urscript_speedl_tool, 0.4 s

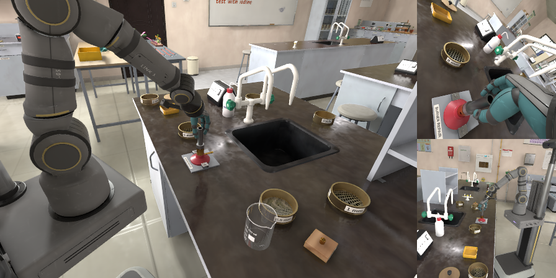R -22 382 666, -1 100 -2, 54 2 84, 28, tips 13 19 104, 20 60 105, 6 60 105. Camera 503, 1 52 85, 100 -2 0

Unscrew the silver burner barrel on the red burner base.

speedl(in_tool([0.000, -0.001, 0.001, -0.01, 0.00, 0.57]), a=5)
rq_move(163)
set_thumb([0.000, 0.000, 0.000])
set_index([0.000, 0.000, 0.000])
set_middle([0.000, 0.000, 0.000])
